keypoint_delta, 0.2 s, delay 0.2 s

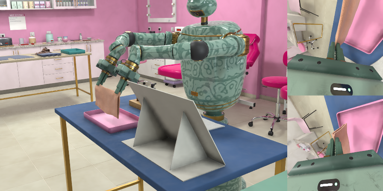R -241 342 1642, -47 82 -32, 72 56 41, 4. L -130 346 1463, -47 83 -31, 70 56 44, 4. Base. Camera 527, -1 24 97, 100 3 0

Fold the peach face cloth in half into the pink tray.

R463517487502502500495497496 L464517485494495498500500502
